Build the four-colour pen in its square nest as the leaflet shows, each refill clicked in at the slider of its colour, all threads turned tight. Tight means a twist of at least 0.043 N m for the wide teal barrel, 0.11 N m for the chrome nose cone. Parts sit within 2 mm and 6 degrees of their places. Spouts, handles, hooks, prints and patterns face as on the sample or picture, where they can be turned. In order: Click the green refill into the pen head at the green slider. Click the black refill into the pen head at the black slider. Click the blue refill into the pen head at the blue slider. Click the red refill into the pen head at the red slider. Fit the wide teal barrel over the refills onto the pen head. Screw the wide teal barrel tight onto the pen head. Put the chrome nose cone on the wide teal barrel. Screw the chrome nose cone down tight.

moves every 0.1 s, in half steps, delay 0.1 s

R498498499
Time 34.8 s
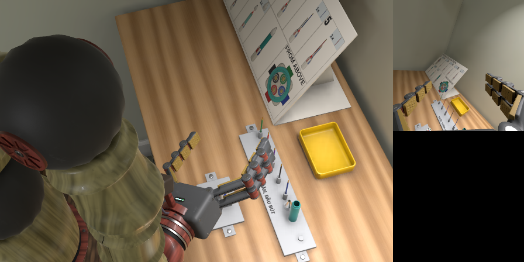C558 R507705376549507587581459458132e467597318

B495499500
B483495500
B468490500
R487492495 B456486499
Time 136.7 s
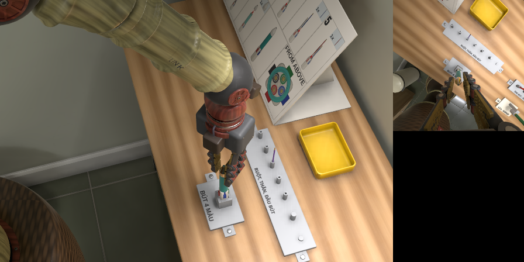C558 R504745385499600500587500451025e446594356

R497496497500398500500
R498496499501396498500
R498496499501396498500
R499496497500396500500
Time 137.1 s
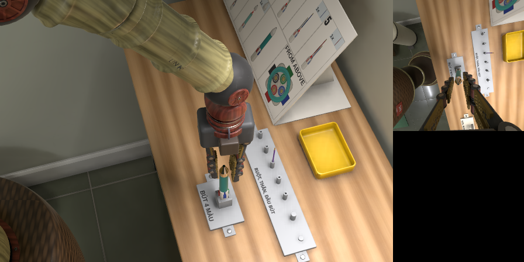C558 R504744385500600500597500523025e446594355

R499496497500398500500
R499496497500398500500
R496498499500396500500
R496496499500396500500
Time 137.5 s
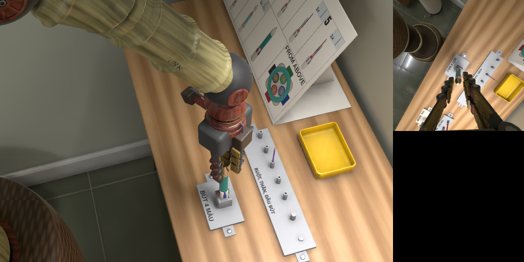C558 R504744385500600500556500583025e446594355

R498496499500396500500
R499496497500396500500
R499498497500396500500
R499498497500398500500
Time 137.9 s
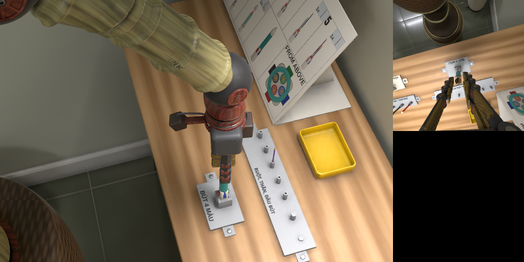C558 R504744385500600500484500599025e446594355

R499496497500400500500
R498496499500416500500
R498496499500438500475
R496498499500466500500
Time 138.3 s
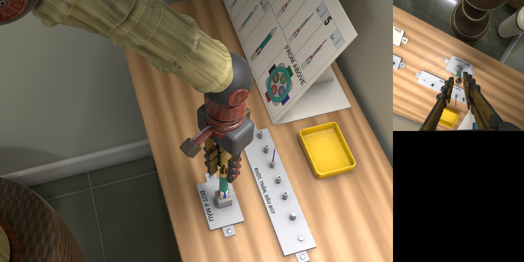C558 R504744385500600500429500571025e446594355

hold
R499496497500516500500
R499496497500544500500
R499496497500574500500
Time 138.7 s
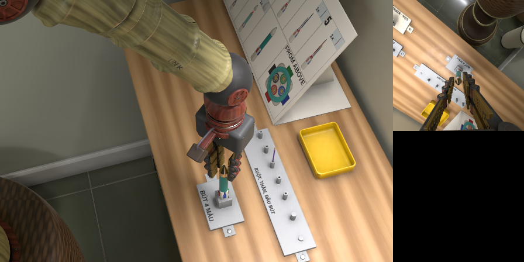C558 R504745385500600500416500555023e446594356

R496498499500596500500
R498498499500606500500
R498496499500610500500
R498496499500610500500
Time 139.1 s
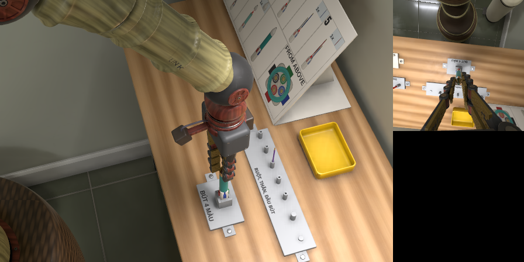C558 R504744385500600500468500595016e446594356

R499498497501608498500
R497498497501608498500
R497498497503610499500
R498498499500610500500
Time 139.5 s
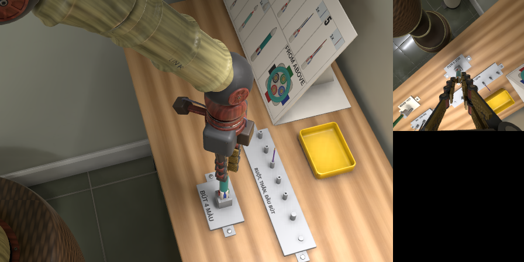C558 R504744385500600500544501590016e446594356

R498496499500610500500
R498496499500608500500
R498496499501606498500
R501496498501588498500
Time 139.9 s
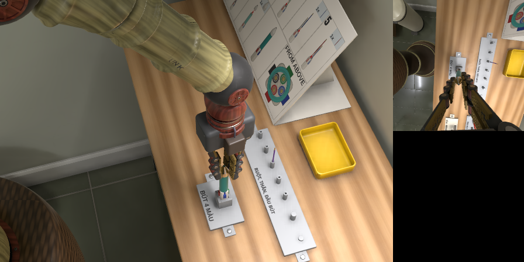C558 R504745385499600500595501533016e446594356

R501496498501564498500
R499496497500538500500
R499496497500518500500
hold
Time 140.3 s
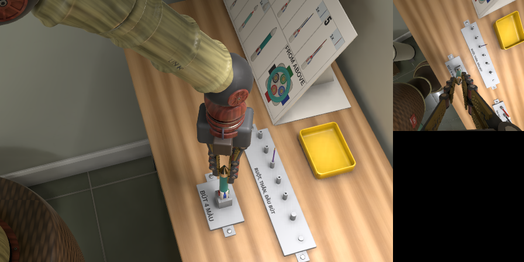C558 R504745385499600500599501485016e446594355

hold
R499496497501492498500
R499496497501486498510
R498496499500490500509
